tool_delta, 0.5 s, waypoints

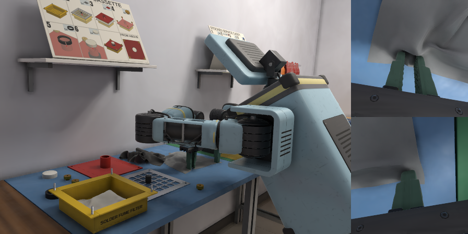R 212 397 1318, 1 100 1, 67 -1 74, 0. L 83 393 1206, 0 100 0, 67 0 75, 16. Base. Camera 410, 1 15 99, 100 -4 0

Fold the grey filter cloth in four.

R500501503500500500500 L501493505500500500510 B500500500
